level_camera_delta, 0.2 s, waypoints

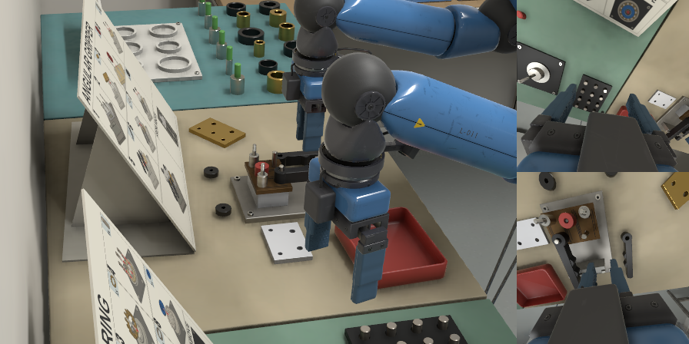R 106 684 1221, 0 100 0, -22 0 97, 28. L 116 607 789, 0 100 0, -45 0 89, 94. Base. Camera 770, 2 52 85, 100 -4 0

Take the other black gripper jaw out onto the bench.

R499494456500500500500 L500500500 B500500500
